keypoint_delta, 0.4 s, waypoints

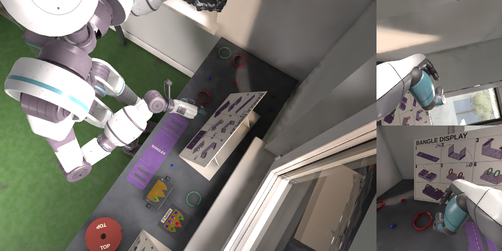R 40 1360 496, 43 78 44, 77 -6 -64, 12, tips 24 35 134, 26 81 136, 8 54 93. L 89 988 764, 18 -34 -92, -98 -13 -14, 12, tips 24 -36 133, 26 -81 135, 9 -54 93. Camera 1420, -1 96 28, 100 1 0

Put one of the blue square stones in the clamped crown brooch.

R593521602421508515443510539t500500500m500500500 L500499500504502501496500500t500501500i500500500m501500500
